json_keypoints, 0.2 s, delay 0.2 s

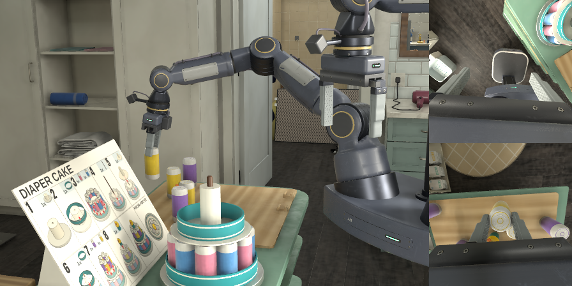R 446 -651 165, 13 -13 -98, -70 -72 0, 40. L 416 161 375, 0 0 -100, 0 -100 0, 110. Base. Camera 1102 884 576, -48 -85 -23, -87 50 -2
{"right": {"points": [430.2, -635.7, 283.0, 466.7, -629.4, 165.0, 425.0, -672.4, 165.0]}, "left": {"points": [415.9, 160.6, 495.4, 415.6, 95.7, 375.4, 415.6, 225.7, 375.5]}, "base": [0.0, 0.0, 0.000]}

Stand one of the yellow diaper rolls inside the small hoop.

{"right": {"points": [432.0, -593.9, 347.6, 465.5, -590.2, 229.5, 429.2, -627.7, 229.5]}, "left": {"points": [416.1, 160.9, 495.3, 415.7, 95.9, 375.3, 415.7, 225.9, 375.3]}}
